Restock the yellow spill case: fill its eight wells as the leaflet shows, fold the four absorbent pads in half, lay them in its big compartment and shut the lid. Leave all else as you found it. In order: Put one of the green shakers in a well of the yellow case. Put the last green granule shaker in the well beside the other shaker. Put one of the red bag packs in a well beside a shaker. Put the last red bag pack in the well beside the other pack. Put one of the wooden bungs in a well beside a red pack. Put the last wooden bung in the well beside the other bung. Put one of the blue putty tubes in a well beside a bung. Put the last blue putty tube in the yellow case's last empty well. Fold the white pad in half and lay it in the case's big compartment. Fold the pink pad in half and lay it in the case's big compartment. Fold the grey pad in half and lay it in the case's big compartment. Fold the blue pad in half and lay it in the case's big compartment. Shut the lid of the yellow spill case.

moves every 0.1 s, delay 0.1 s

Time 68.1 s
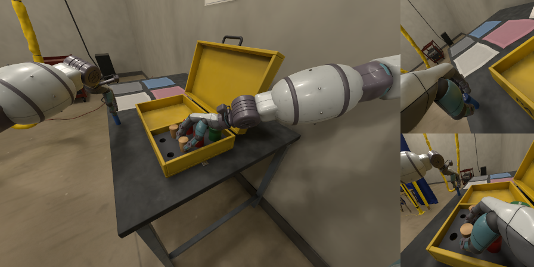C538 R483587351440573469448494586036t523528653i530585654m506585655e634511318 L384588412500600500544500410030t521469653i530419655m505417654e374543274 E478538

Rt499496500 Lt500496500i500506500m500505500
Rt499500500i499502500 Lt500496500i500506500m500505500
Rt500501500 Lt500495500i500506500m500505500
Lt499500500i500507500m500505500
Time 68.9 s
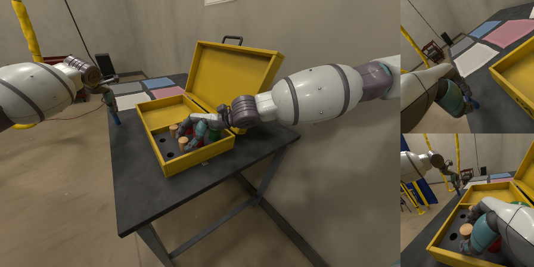C538 R483587351439573469449494586049t522523653i530592654m506593655e634511318 L384588412500600500544500410017t521464653i530430655m506425655e374543274 E478538

Lt502482495i500512496m500507498
Lm500508497
hold
hold
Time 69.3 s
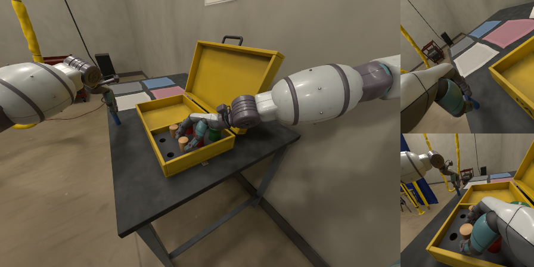C538 R483587351439573469449494586049t522523653i530592654m506593655e634511318 L384588412500600500544500410014t522462653i531430655m506424655e374543274 E478538

R500497500 L500495500
R500493500 L500490500
R500487500 L500482500
R500482500 L500477500
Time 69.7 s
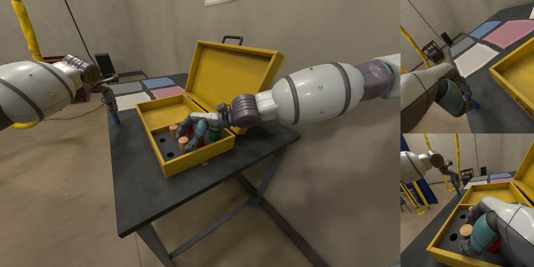C538 R483586351439573469449494586049t522523653i530592654m506593655e634509318 L384587411500600500544500410014t522462653i531431655m505424655e374542274 E478538

R500480500 L500469500
R501480499500500499500 L500465499
R506478498501502497500 L500461499e503480503
R512475496501504495500 L501461499e503478501
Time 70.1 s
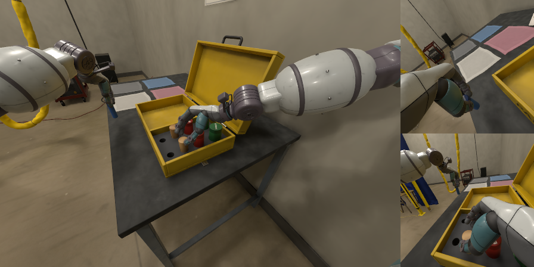C538 R483578351440573469449494586049t522523653i530592654m506593655e633501315 L384575412501600500544500410014t522462653i531431655m505424655e375537275 E478538

R518472494501506493500 L506466495e501481500
R521471494502506491500 L512473490e497488495
R522471494502507490500 L520485483e492494492
R522471494502507490500 L527494478500501500500e488498488
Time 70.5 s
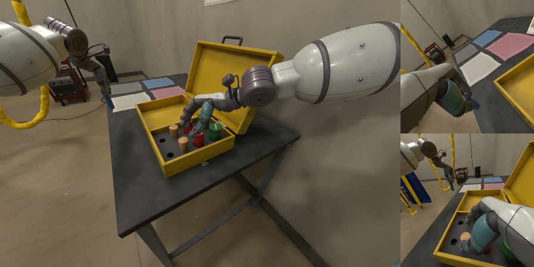C538 R490568350444579475455497589049t522523653i530592654m506593655e638496307 L386561410500600500544500410014t522462653i531431655m505424655e374530275 E478538

R522473494502506489500 L532500475e488501488
R524473495503504488500 L533500474499501500500e490500489
R525475495504502487500 L534500474e491500489
R527477496505500486500 L534501473499501500500e492502491
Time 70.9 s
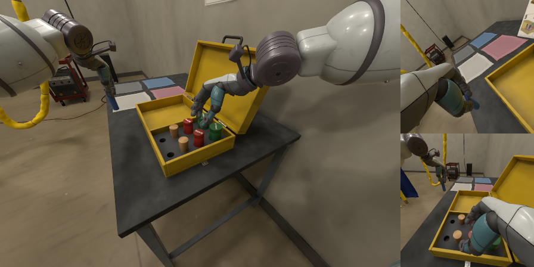C538 R501556348454587482463499593049t522523653i530592654m506593655e644491298 L399559400500600501543501410014t522462653i531431655m505424655e370529270 E478538

R528478497505499485500e505486481 L534500474499502499500e495501492
R528478497505499485500 L534500474e495501494
R528478497506499484500 L533500474e497498496
R529479497506498484500 L534501473499501500500e497499496
